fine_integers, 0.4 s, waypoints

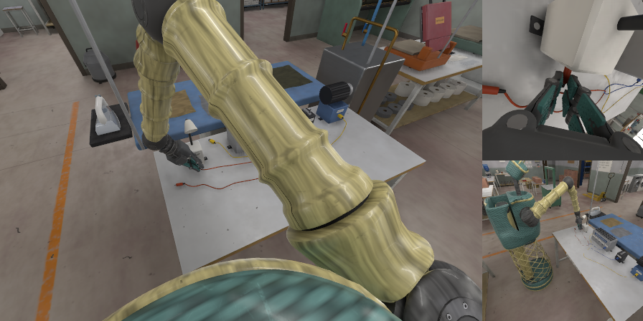R 751 -126 63, -2 -53 -85, -3 -85 53, 11. Base. Head -26 47. Camera 122 -35 737, 61 -30 -73, -44 -90 0
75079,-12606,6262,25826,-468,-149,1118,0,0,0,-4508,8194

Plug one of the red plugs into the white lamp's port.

75526,-12601,6262,25867,-420,-181,99,9,0,2,-4503,8195
